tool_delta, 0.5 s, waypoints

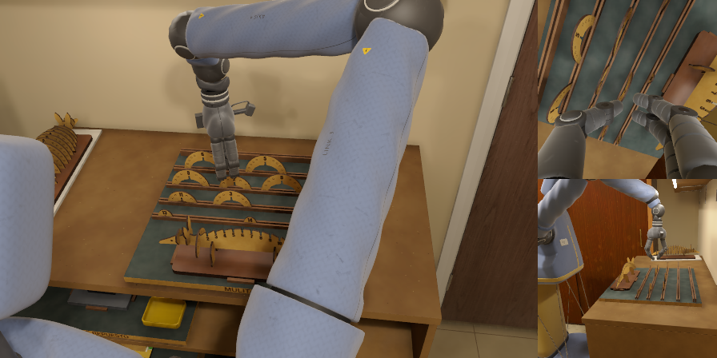R -133 757 934, 3 100 -8, 24 -8 -97, 15, tips 0 -19 175, 15 18 177, -15 19 177. Base. Camera 905, -2 65 76, 100 4 0

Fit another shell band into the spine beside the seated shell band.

R525435559502497544498t500500501i500499501m500499501 B500500500
